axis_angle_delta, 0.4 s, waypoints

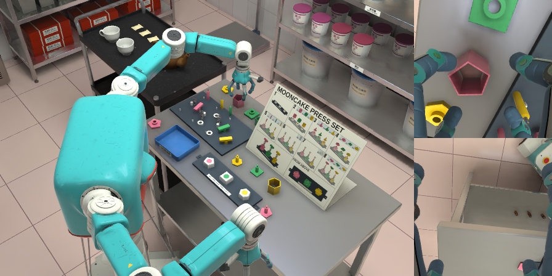R 431 -391 214, 0 0 -100, 0 100 0, 126, tips 0 -73 123, 72 0 123, 0 72 123, -72 0 123. L 511 520 89, 0 -1 -100, 20 -98 1, 68, tips 0 41 123, 40 0 123, 0 -40 123, -40 0 123. Base. Camera 313 -1009 1339, 2 71 -71, 100 -4 -1

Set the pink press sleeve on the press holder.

right position: 0.0 0.0 0.0; thumb: 0.0 0.0 0.0; index: 0.0 0.0 0.0
left position: 0.0 2.4 -1.2; rotation: 0.12 -0.16 0.98 0.6; gripper: 6.8; thumb: 0.0 0.0 0.0; index: 0.1 0.0 0.0; middle: 0.0 -0.1 0.0; ring: -0.1 0.0 0.0
